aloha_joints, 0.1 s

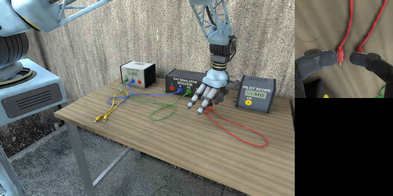R joints 45 63 35 83 -43 50 -164, 753 -307 40, -4 1 -100, -98 21 4, 19, tips 0 -22 158, 30 124 157, 0 20 160, -30 125 157. Torso joints 633. Camera 15 -660 489, 60 66 -46, 72 -69 -5
[0.793, 1.108, 0.610, 1.451, -0.747, 0.872, -2.859, 0.12, 0.000, -0.022, 0.158, 0.030, 0.124, 0.157, 0.000, 0.020, 0.160, -0.030, 0.125, 0.157, 0.633]

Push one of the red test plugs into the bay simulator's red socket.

[0.789, 1.124, 0.608, 1.441, -0.756, 0.867, -2.873, 0.12, 0.000, -0.021, 0.158, 0.030, 0.125, 0.157, 0.000, 0.019, 0.160, -0.030, 0.124, 0.156, 0.633]
